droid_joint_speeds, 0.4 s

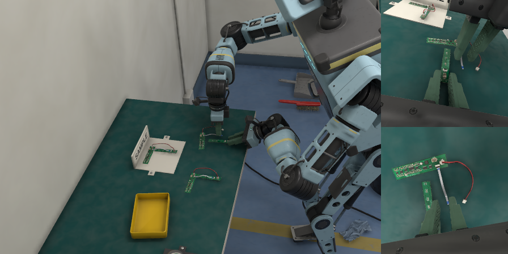R joints 90 27 -90 99 -109 82 83, 455 -90 32, 0 2 -100, -19 -98 -2, 18. L joints 60 18 -94 112 -21 -77 -98, 413 -41 15, 81 -30 -50, -35 -94 0, 15. Torso joints 456. Base. Camera 605 1305 1289, -2 -75 -66, -99 10 -8

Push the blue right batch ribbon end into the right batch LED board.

[0.02, -0.02, -0.02, -0.01, 0.00, 0.05, -0.04, 0.84, 0.00, 0.00, 0.00, 0.00, 0.00, 0.00, 0.00, 1.00, 0.000, 0.000, 0.000, 0.000]
